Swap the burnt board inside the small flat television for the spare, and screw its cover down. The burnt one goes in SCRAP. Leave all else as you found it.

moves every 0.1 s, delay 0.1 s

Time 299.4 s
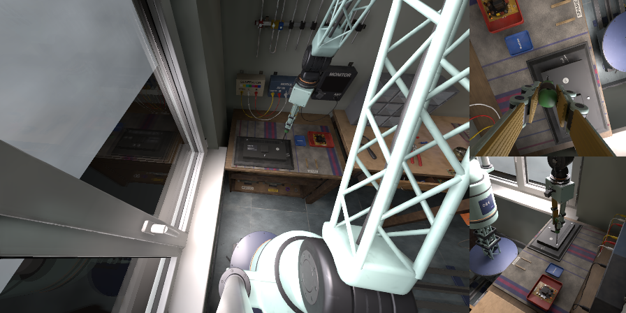C557 R579659410500600500443500418030e570475347

R500502500500502500500
hold
hold
R500499501
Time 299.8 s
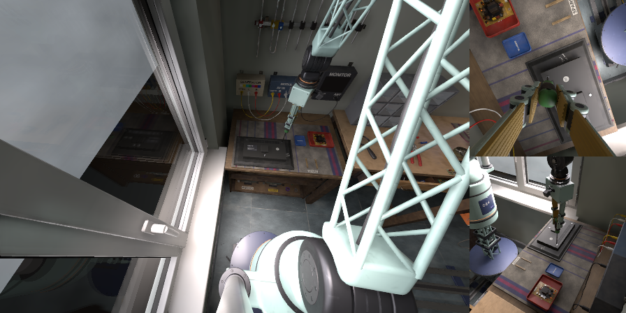C557 R579659409500600500442500418030e570474347

R500496500500498500500
R500495500500483500500
R500497500501467500500
R500499501500459500500
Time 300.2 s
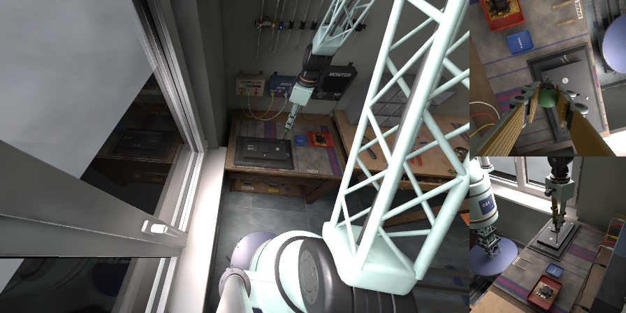C557 R579658409500600500465500406030e570474346

R500500500500459500500
R500500500500459500500
R500500500500459500500
R500499501500459500500
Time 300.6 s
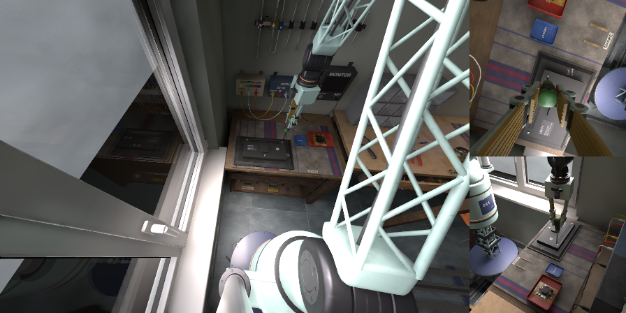C557 R579658410500600500526500403030e570474346

R499500501500459500500
R499500500500459500500
R500500500500459500500
R500499500500458500500
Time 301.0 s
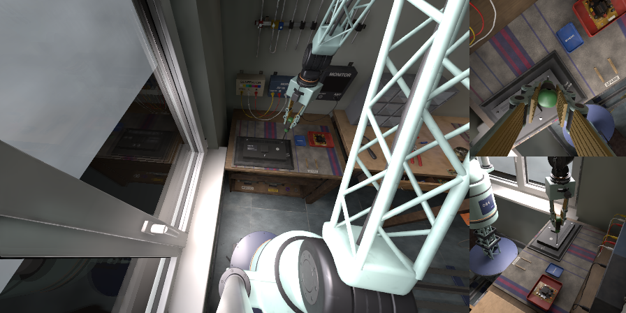C557 R579658410500600500577500436030e570474346

R500500500500459500500
R499500500500459500500
R499500500500459500500
R500500500500459500500
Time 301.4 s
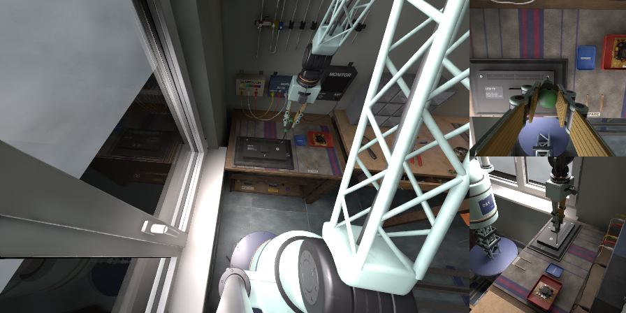C557 R579658410500600500600500493030e570474346

R500500500500458500500
R500500500500458500500
R500499499500458500500
R500499499501459500500
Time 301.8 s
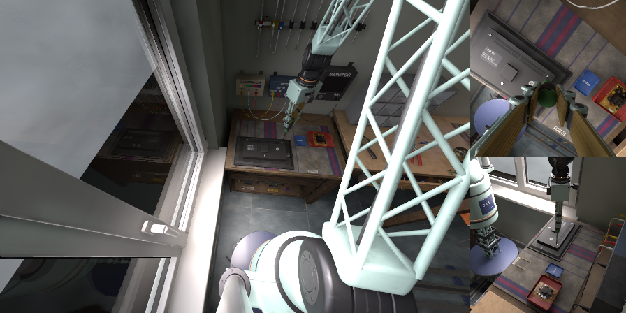C557 R579658410500600499584500554030e570474346

R500500499501459500500
R500500500500459500500
R500500500499459500500
R500500499500458500500
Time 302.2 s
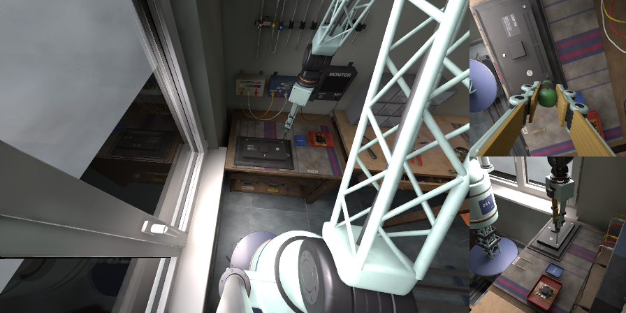C557 R579657409500600500538500593030e570474346

R500500499500459500500
R500499500500459500500
R500499500500459500500
R500500500500459500500
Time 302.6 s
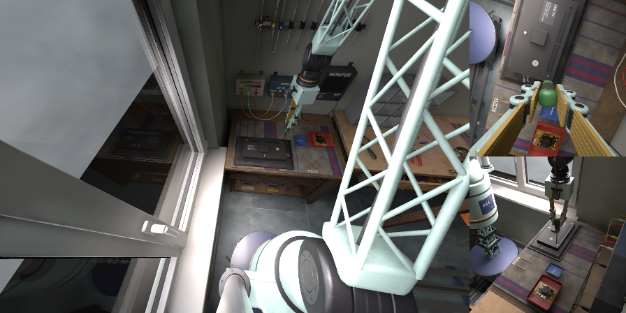C557 R579657409500600500476500597030e570474346

R501500500501458500500
R501500500500458500500
R501500499500459500500
R500502500500459500500
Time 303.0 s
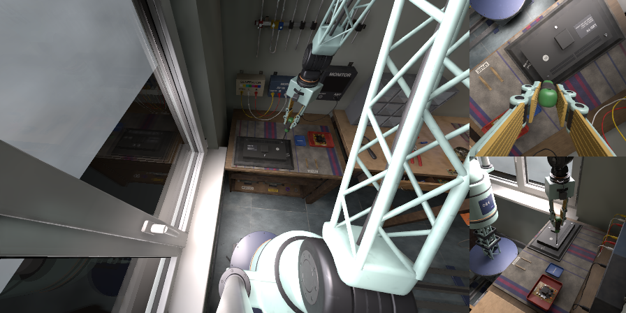C557 R579658409500600500424500565030e570474346

R500504500500470500500
R500505500500489500500
R500504500500510500500
R500502499500528500500
